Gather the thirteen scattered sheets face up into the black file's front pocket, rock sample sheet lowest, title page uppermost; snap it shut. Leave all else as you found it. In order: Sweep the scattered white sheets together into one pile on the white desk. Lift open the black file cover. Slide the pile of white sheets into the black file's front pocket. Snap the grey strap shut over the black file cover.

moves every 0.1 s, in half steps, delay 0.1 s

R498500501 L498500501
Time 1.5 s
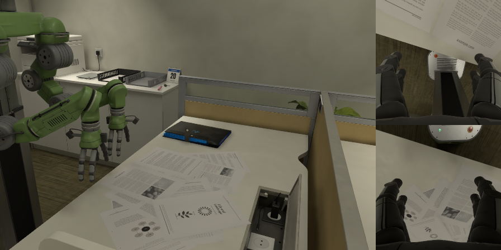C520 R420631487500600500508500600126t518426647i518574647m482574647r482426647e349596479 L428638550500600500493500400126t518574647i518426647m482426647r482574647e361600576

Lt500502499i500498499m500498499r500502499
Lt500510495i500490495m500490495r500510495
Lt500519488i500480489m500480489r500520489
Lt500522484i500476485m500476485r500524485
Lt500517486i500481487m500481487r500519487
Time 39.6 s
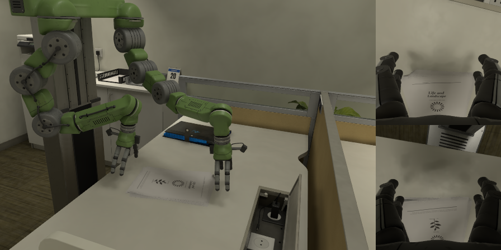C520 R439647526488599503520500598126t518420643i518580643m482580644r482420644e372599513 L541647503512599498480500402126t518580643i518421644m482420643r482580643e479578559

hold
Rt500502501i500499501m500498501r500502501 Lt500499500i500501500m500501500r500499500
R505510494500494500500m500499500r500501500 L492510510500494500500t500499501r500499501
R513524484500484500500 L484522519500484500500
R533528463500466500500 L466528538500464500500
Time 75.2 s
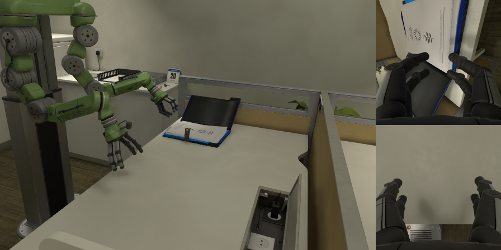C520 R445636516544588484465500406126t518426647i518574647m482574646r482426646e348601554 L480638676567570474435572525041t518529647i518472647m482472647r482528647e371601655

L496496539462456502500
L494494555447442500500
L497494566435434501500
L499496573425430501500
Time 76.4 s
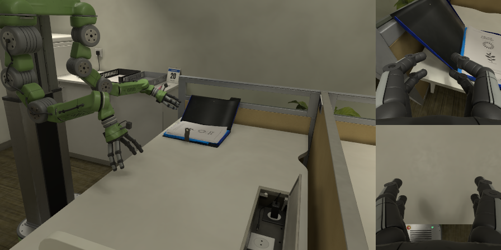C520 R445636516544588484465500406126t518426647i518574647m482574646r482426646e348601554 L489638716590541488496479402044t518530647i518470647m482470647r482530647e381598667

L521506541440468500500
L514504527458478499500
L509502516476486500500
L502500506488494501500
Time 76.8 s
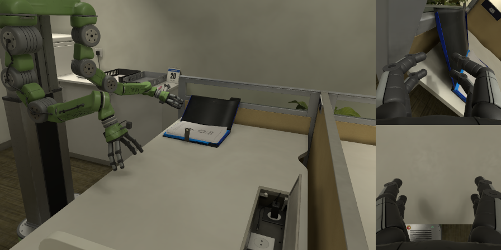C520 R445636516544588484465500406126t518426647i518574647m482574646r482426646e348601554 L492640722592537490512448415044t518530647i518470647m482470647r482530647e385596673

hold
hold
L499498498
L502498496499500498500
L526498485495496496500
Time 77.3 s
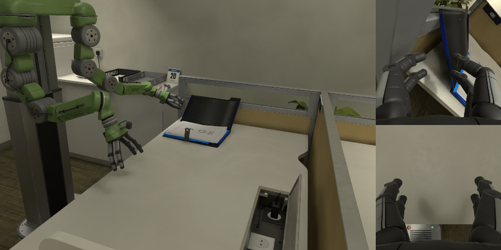C520 R445636516544588484465500406126t518426647i518574647m482574646r482426646e348601554 L493639723592538490513447416044t518530647i518470647m482470647r482530647e385596673

L548498472491494494500
L558496468492496496500
L550494470
L530484472506504498500
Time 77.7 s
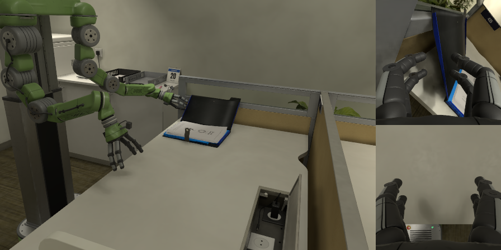C520 R445636516544588484465500406126t518426647i518574647m482574646r482426646e348601554 L502639717593534491513442420044t518530647i518470647m482470647r482530647e390596673

L507476471513512498500
L489460464524522496500
L479448456536528492500
L473438443549536490500
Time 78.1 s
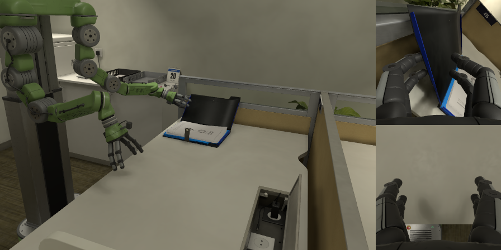C520 R445636516544588484465500406126t518426647i518574647m482574646r482426646e347601554 L504634711593534485504452412044t518530647i518470647m482470647r482530647e388596670

L469430434559544486500
L466430422565550482500
L459436409567552478500
L453458396570554474500
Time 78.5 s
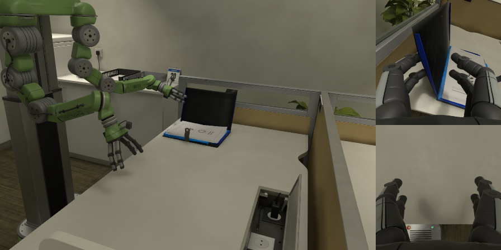C520 R445636516544588484465500406126t518426647i518574647m482574646r482426646e348601554 L497621696590534472473493404044t518530647i518470647m482470647r482530647e381597663

L450484389568554472500
L451516390568556468500
L455542395565558465500
L460562411560558464500
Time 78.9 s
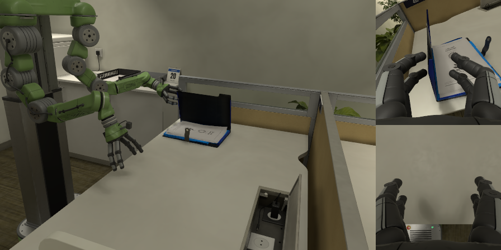C520 R445636516544588484465500406126t518426647i518574647m482574646r482426646e348601554 L488619674583534456445544429044t518530647i518470647m482470647r482530647e372600656

L468572425554556463500
L475574442550552463500
L478572454544546465500
L483562468536540468500
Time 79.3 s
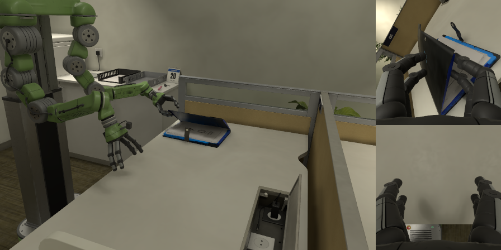C520 R445636516544588484465500406126t518426647i518574647m482574646r482426646e348601554 L481634659572534440443578475044t518530647i518470647m482470647r482530647e372604655

L485550479530532472500
L482536491522524480500
L476524500517516486500
L467510508513508494500
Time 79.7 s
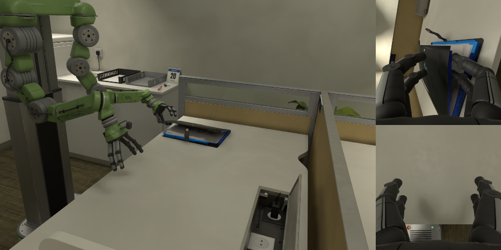C520 R445636516544588484465500406126t518426647i518574647m482574646r482426646e347601554 L478644655565534432455589502044t518530647i518470647m482470647r482530647e374606657

L457502512512504499500
L452496511513500505500
L453492506516498509500t500497500i500503500m500503500r500497500
L472488490517502510500t500491500i500508500m500508500r500492500
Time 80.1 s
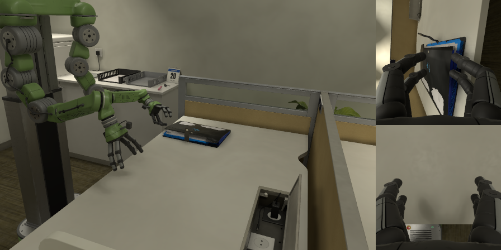C520 R445636516544588484465500406126t518426647i518574647m482574646r482426646e347601554 L470644658564541434455589511044t518530647i518470647m482470647r482530647e368605653

L496480476519508514500t500488500i500512500m500512500r500488500
L516468453529514521500t500487500i500512500m500512500r500488500
L526458429542516529500t500488500i500512500m500512500r500488500
L530458399554512536500t500494500i500505500m500505500r500495500
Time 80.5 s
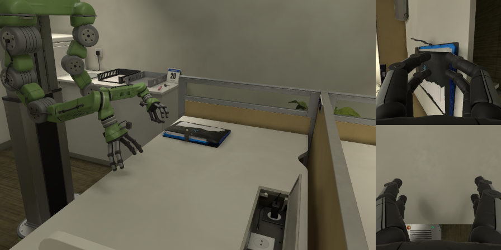C520 R445637516544588484465500406126t518426647i518574647m482574646r482426646e348601554 L469640651554559440446579529018t518516647i518482647m482482647r482518647e368602653

L534466377560506539500t500496500i500506500m500505500r500495500
L539484366565496538500t500497499i500504499m500504499r500496499
L546504366568486536500t500493497i500509496m500509496r500491496
L555520387569476526500t500499499i500502499m500501499r500499499
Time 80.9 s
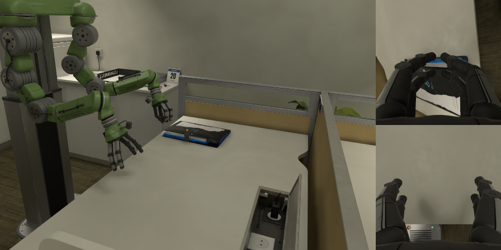C520 R445636516544588484465500406126t518426647i518574647m482574646r482426646e348601554 L477637624530593478428537558001t518508646i518491645m482491645r482510645e385596649

Re500498500 L565526411569468516500t500502501i500499501m500499501r500501501e628462407
L565528439565468506500r500502502
L560522461559472501500
L559522479551474496500
